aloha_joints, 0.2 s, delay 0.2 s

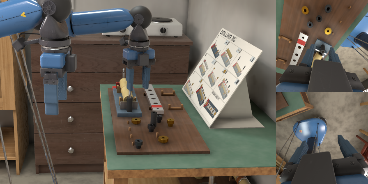R joints 6 -30 137 0 -107 -6, 243 -233 948, 0 0 -100, 0 -100 0, 94. L joints -5 -1 100 0 -98 -59, 427 183 868, 0 0 -100, -90 -43 0, 46. Torso joints 780. Base. Camera 445 -1202 1295, -1 95 -31, 100 2 4
[-0.094, -0.022, 1.742, 0.001, -1.718, -1.032, 0.49, 0.107, -0.524, 2.398, 0.000, -1.874, -0.107, 1.00, 0.780, 0.000, 0.000, 0.000]

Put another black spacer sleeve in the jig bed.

[-0.221, 0.146, 1.459, -0.002, -1.607, -0.360, 0.49, 0.106, -0.526, 2.400, 0.000, -1.873, -0.106, 1.00, 0.780, 0.000, 0.000, 0.000]
